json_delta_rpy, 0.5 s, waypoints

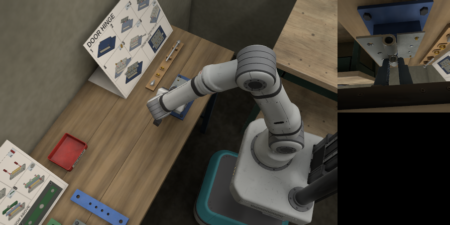R 468 -68 946, -11 -70 -71, 99 -15 -1, 16. Camera 314 563 2069, 13 -43 -89, -94 -34 2

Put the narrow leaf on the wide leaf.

{"arm": {"position": {"x": -4.2, "y": -35.0, "z": -4.0}, "rotation": {"roll": 0.1, "pitch": 0.8, "yaw": -0.1}, "grip": 0.00}}
